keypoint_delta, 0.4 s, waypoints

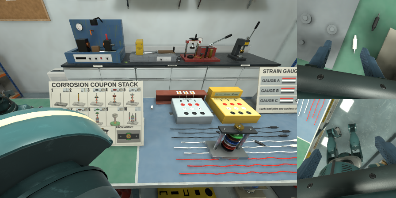R 292 51 55, 0 100 0, 72 0 -69, 110. L -558 416 418, -5 91 40, 98 -4 19, 59. Base. Head 44 34. Camera 501, 0 56 83, 100 0 0

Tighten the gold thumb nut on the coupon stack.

L487446500511515453509510476 B500500500
